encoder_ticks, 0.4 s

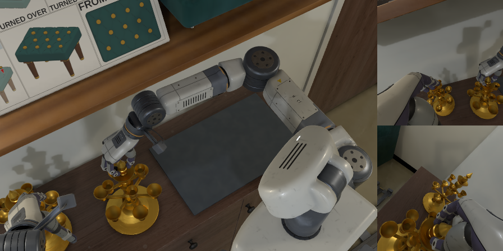R joints 98 12 -92 88 97 -53 0, 514 131 299, 0 -1 -100, 25 97 -1, 20, tips 15 29 124, 24 65 125, 6 64 125, -10 40 58, -21 40 53. L joints 84 84 -33 113 105 -96 41, 400 360 521, 0 -34 -94, -100 0 0, 96, tips 15 12 123, 21 -106 124, 4 -106 125, -13 -107 122, -28 -104 102. Torso joints 750. Base. Camera -28 391 1351, 41 -39 -83, -68 -73 1
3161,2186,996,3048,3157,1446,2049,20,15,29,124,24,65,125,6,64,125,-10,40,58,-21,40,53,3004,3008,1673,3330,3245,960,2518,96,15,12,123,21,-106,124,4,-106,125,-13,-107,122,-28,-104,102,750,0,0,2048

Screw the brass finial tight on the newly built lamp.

3198,2138,974,3150,2817,1276,2785,5,16,38,122,23,61,124,6,61,124,-10,41,57,-21,41,52,3003,3007,1675,3329,3245,959,2518,96,15,12,123,21,-106,124,4,-106,125,-13,-107,122,-28,-104,102,749,0,0,2048
